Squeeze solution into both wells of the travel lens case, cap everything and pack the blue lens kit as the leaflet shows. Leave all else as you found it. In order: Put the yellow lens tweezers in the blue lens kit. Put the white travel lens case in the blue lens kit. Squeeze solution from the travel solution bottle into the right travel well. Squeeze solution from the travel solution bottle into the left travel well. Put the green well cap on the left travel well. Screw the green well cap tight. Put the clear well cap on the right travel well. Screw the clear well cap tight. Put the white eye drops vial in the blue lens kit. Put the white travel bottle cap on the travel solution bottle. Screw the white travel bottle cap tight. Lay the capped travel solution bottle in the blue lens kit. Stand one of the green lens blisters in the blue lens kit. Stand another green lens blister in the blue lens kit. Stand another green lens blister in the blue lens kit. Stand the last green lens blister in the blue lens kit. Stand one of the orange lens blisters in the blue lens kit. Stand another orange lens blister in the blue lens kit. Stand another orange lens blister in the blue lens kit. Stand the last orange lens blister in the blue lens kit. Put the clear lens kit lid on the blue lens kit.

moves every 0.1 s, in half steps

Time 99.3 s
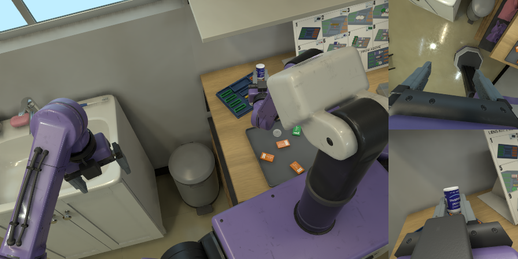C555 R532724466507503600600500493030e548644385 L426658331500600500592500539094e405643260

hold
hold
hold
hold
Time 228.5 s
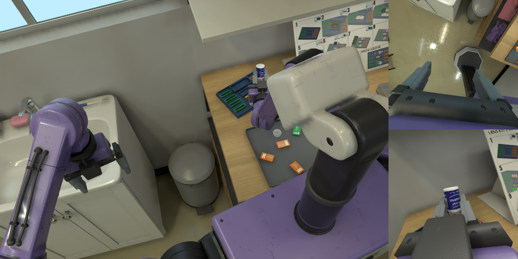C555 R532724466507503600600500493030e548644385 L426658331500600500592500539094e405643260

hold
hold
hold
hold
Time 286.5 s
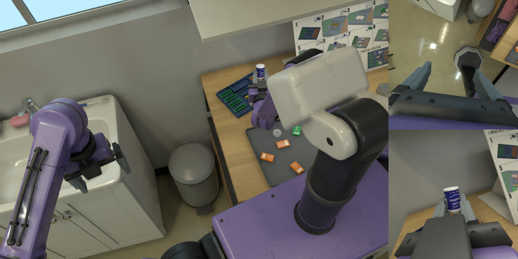C555 R532724466507503600600500493030e548644385 L426658331500600500592500539094e405643260

hold
hold
hold
hold
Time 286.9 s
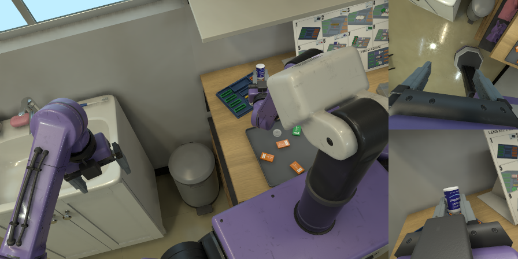C555 R532724466507503600600500493030e548644385 L426658331500600500592500539094e405643260

hold
hold
hold
hold
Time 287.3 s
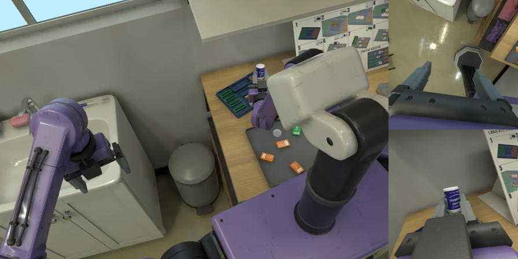C555 R532724466507503600600500493030e548644385 L426658331500600500592500539094e405643260

hold
hold
hold
hold
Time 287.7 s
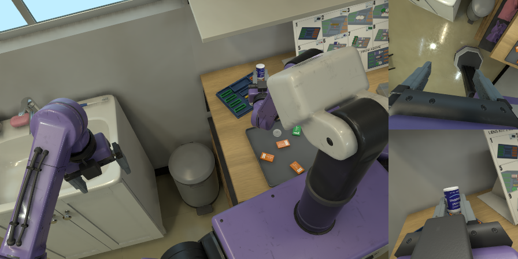C555 R532724466507503600600500493030e548644385 L426658331500600500592500539094e405643260

hold
hold
hold
hold
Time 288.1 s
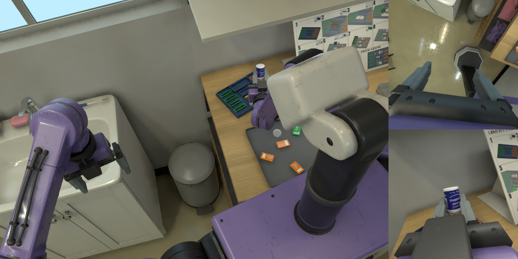C555 R532724466507503600600500493030e548644385 L426658331500600500592500539094e405643260

hold
hold
hold
hold
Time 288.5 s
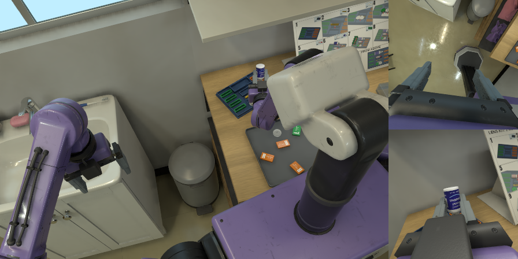C555 R532724466507503600600500493030e548644385 L426658331500600500592500539094e405643260

hold
hold
hold
hold
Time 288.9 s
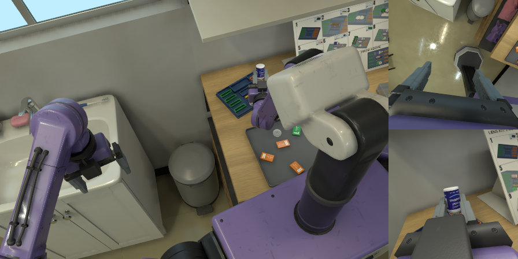C555 R532724466507503600600500493030e548644385 L426658331500600500592500539094e405643260

hold
hold
hold
hold
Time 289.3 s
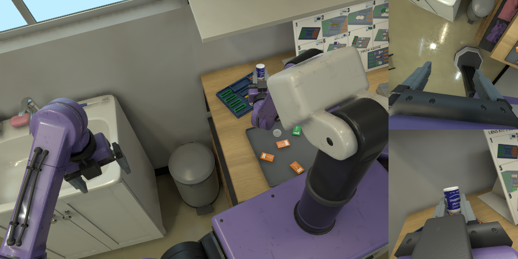C555 R532724466507503600600500493030e548644385 L426658331500600500592500539094e405643260

hold
hold
hold
hold
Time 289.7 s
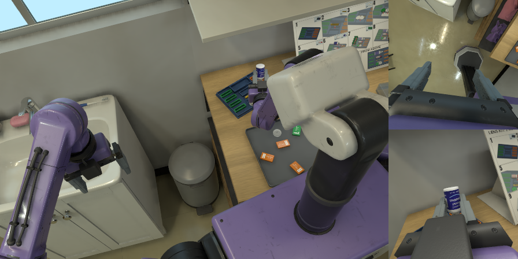C555 R532724466507503600600500493030e548644385 L426658331500600500592500539094e405643260

hold
hold
hold
hold
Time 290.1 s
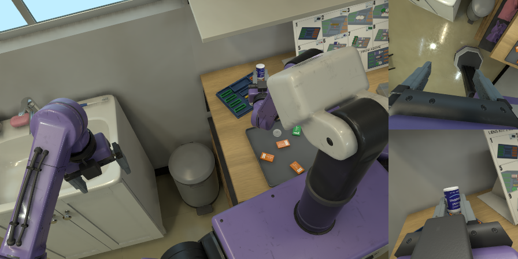C555 R532724466507503600600500493030e548644385 L426658331500600500592500539094e405643260

hold
hold
hold
hold
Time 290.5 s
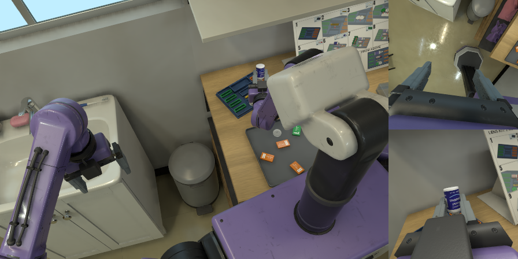C555 R532724466507503600600500493030e548644385 L426658331500600500592500539094e405643260

hold
hold
hold
hold
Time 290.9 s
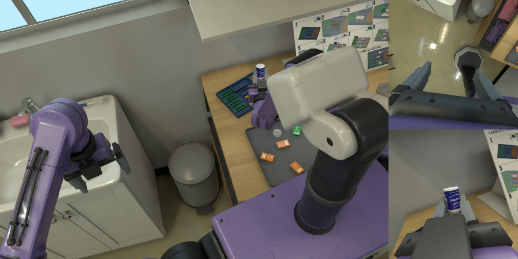C555 R532724466507503600600500493030e548644385 L426658331500600500592500539094e405643260

hold
hold
hold
hold
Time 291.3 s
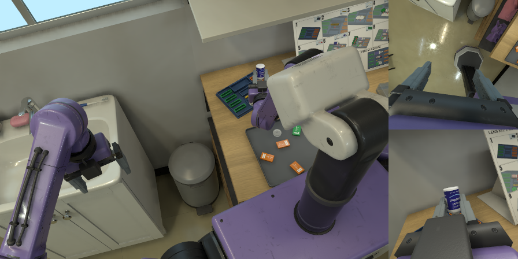C555 R532724466507503600600500493030e548644385 L426658331500600500592500539094e405643260

hold
hold
hold
hold
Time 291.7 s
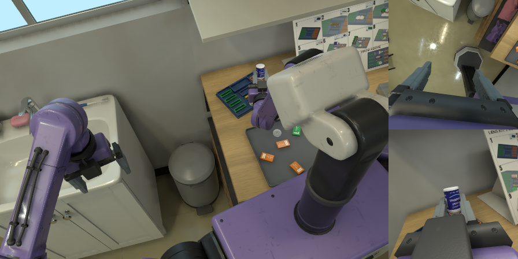C555 R532724466507503600600500493030e548644385 L426658331500600500592500539094e405643260

hold
hold
hold
hold
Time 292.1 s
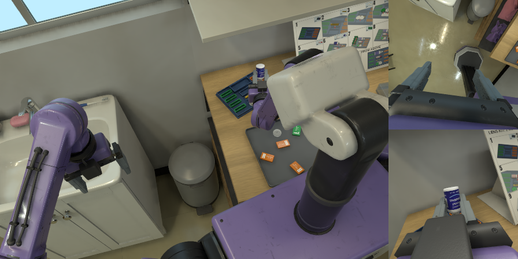C555 R532724466507503600600500493030e548644385 L426658331500600500592500539094e405643260

hold
hold
hold
hold
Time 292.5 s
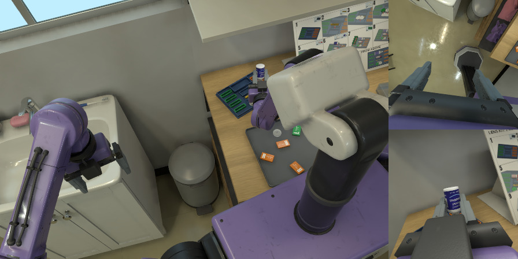C555 R532724466507503600600500493030e548644385 L426658331500600500592500539094e405643260

hold
hold
hold
hold
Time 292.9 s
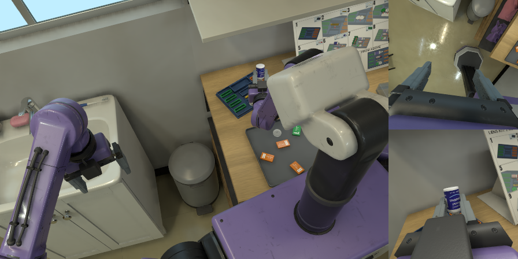C555 R532724466507503600600500493030e548644385 L426658331500600500592500539094e405643260

hold
hold
hold
hold
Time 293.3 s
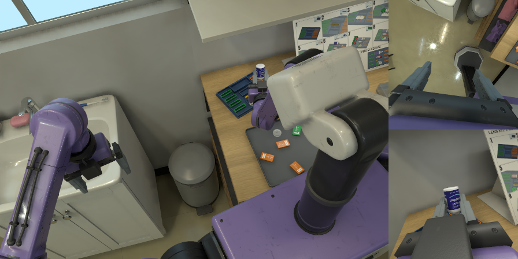C555 R532724466507503600600500493030e548644385 L426658331500600500592500539094e405643260

hold
hold
hold
hold
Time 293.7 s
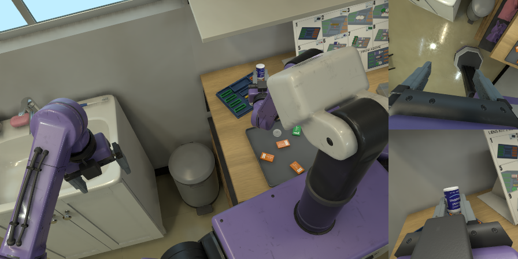C555 R532724466507503600600500493030e548644385 L426658331500600500592500539094e405643260

hold
hold
hold
hold
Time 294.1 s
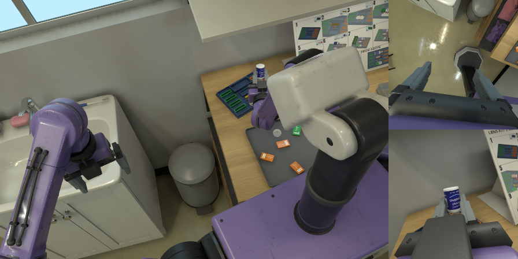C555 R532724466507503600600500493030e548644385 L426658331500600500592500539094e405643260

hold
hold
hold
hold
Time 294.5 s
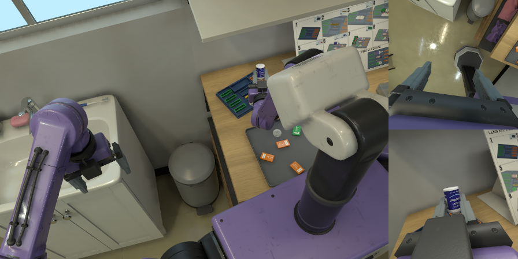C555 R532724466507503600600500493030e548644385 L426658331500600500592500539094e405643260

hold
hold
hold
hold
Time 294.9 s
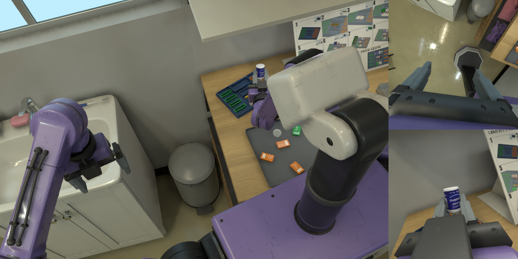C555 R532724466507503600600500493030e548644385 L426658331500600500592500539094e405643260

hold
hold
hold
hold
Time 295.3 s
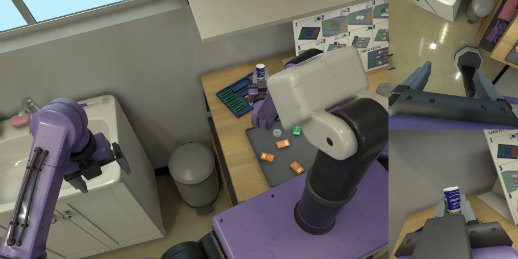C555 R532724466507503600600500493030e548644385 L426658331500600500592500539094e405643260

hold
hold
hold
hold
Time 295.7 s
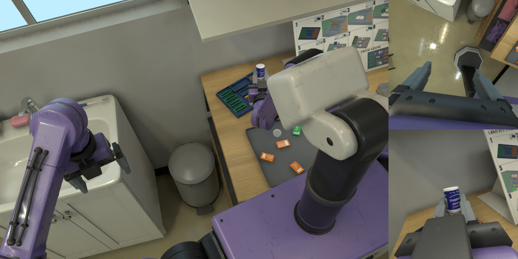C555 R532724466507503600600500493030e548644385 L426658331500600500592500539094e405643260

hold
hold
hold
hold
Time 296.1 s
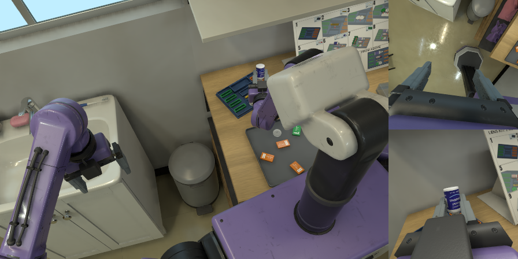C555 R532724466507503600600500493030e548644385 L426658331500600500592500539094e405643260

hold
hold
hold
hold
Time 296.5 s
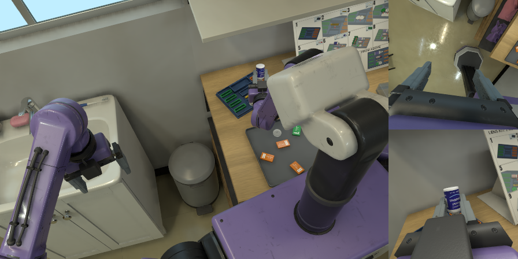C555 R532724466507503600600500493030e548644385 L426658331500600500592500539094e405643260

hold
hold
hold
hold
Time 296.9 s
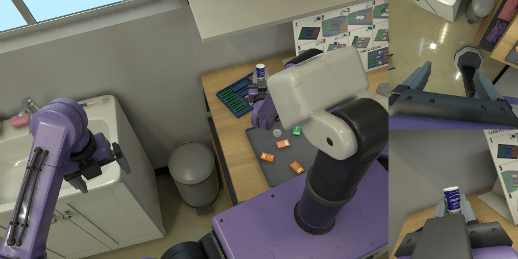C555 R532724466507503600600500493030e548644385 L426658331500600500592500539094e405643260

hold
hold
hold
hold
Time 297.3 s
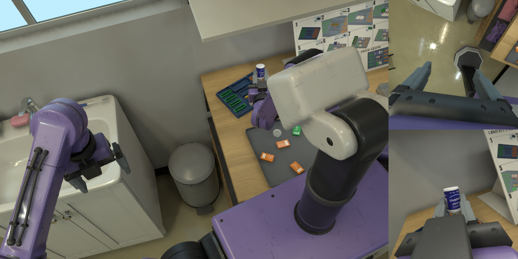C555 R532724466507503600600500493030e548644385 L426658331500600500592500539094e405643260

hold
hold
hold
hold
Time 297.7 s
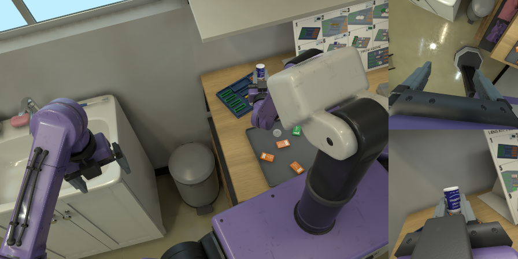C555 R532724466507503600600500493030e548644385 L426658331500600500592500539094e405643260

hold
hold
hold
hold
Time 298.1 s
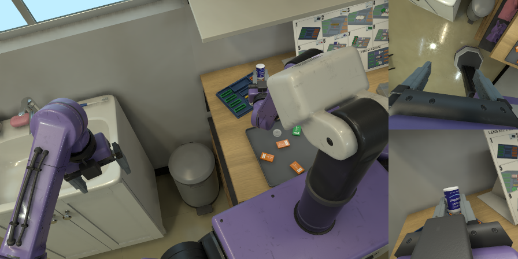C555 R532724466507503600600500493030e548644385 L426658331500600500592500539094e405643260

hold
hold
hold
hold
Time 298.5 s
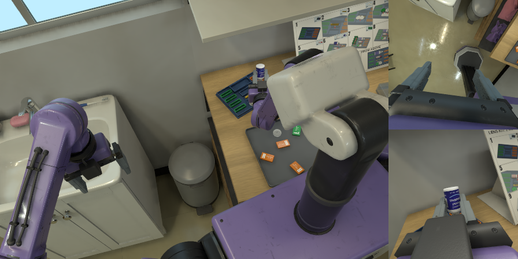C555 R532724466507503600600500493030e548644385 L426658331500600500592500539094e405643260

hold
hold
hold
hold
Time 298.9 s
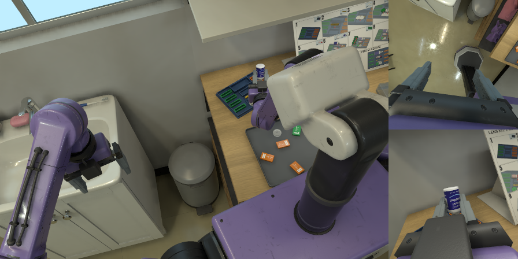C555 R532724466507503600600500493030e548644385 L426658331500600500592500539094e405643260

hold
hold
hold
hold
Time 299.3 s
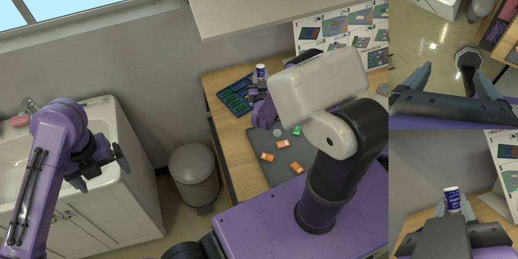C555 R532724466507503600600500493030e548644385 L426658331500600500592500539094e405643260

hold
hold
hold
hold
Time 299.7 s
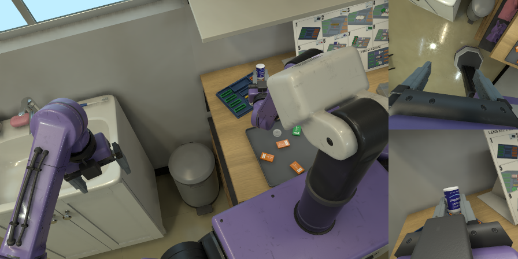C555 R532724466507503600600500493030e548644385 L426658331500600500592500539094e405643260

hold
hold
hold
hold
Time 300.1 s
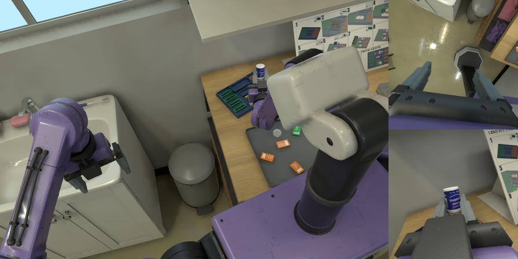C555 R532724466507503600600500493030e548644385 L426658331500600500592500539094e405643260

hold
hold
hold
hold
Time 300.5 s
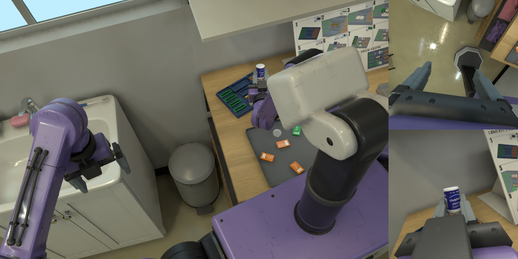C555 R532724466507503600600500493030e548644385 L426658331500600500592500539094e405643260

hold
hold
hold
hold
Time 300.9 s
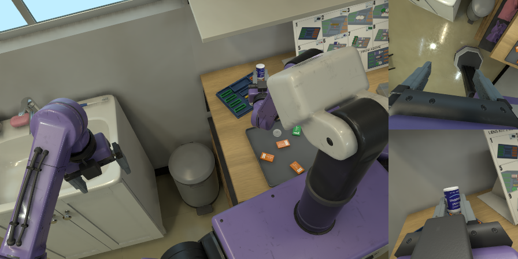C555 R532724466507503600600500493030e548644385 L426658331500600500592500539094e405643260

hold
hold
hold
hold
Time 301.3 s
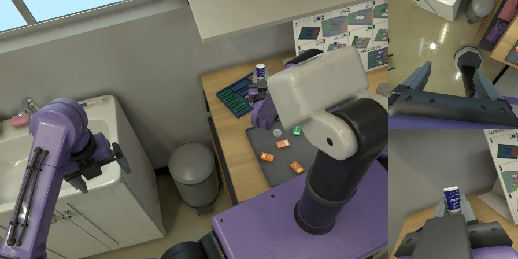C555 R532724466507503600600500493030e548644385 L426658331500600500592500539094e405643260

hold
hold
hold
hold
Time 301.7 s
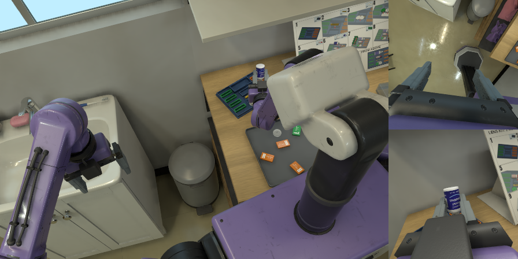C555 R532724466507503600600500493030e548644385 L426658331500600500592500539094e405643260

hold
hold
hold
hold
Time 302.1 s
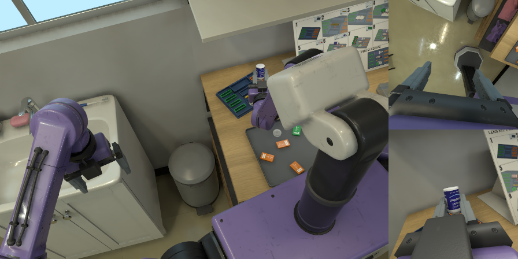C555 R532724466507503600600500493030e548644385 L426658331500600500592500539094e405643260

hold
hold
hold
hold
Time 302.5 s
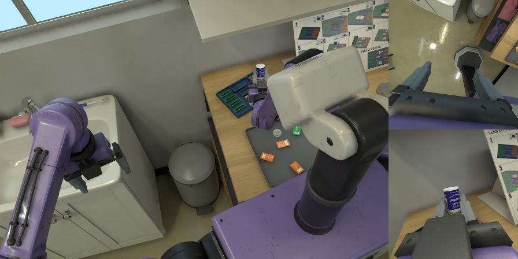C555 R532724466507503600600500493030e548644385 L426658331500600500592500539094e405643260

hold
hold
hold
hold
